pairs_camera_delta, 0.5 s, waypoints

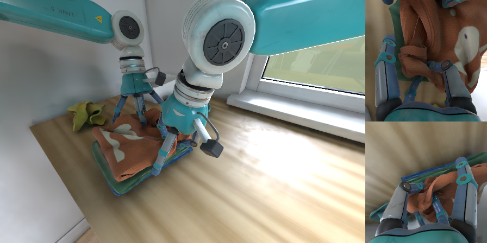R -20 47 296, -26 69 67, -89 -45 12, 5, tips 0 -10 121, 75 0 122, 0 8 119, -75 0 122. L -109 -2 369, 11 94 32, 20 29 -94, 4, tips 0 10 121, 77 0 122, 0 -7 119, -77 0 121. Base. Head 0 35. Camera 270, 0 -82 -57

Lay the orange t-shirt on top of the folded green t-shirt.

R: position x=+6 y=-2 z=-5 rotation rx=-2.5 ry=+2.3 rz=-2.4 grip=+18 thumb thumb_x=+0 thumb_y=-9 thumb_z=+2 index index_x=+16 index_y=+0 index_z=-9 middle middle_x=+0 middle_y=+12 middle_z=+5 ring ring_x=-18 ring_y=+0 ring_z=-10 | L: position x=-2 y=-4 z=+4 rotation rx=+3.3 ry=-0.7 rz=+1.0 grip=+18 thumb thumb_x=+0 thumb_y=+8 thumb_z=+2 index index_x=+18 index_y=+0 index_z=-12 middle middle_x=+0 middle_y=-12 middle_z=+4 ring ring_x=-17 ring_y=+0 ring_z=-11 | base forward=+0 left=+0 turn_left=+0.0 | head pan=+0.0 tilt=+0.1
